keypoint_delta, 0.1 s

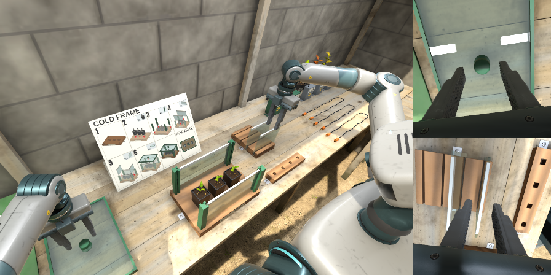R 351 578 763, 0 100 0, 61 0 -79, 34. L -336 684 270, 0 100 0, 80 0 60, 58. Base. Camera 1612, 5 67 74, 100 -7 0

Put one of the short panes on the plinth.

R500503500500500500499501500 L500500500 B500500500
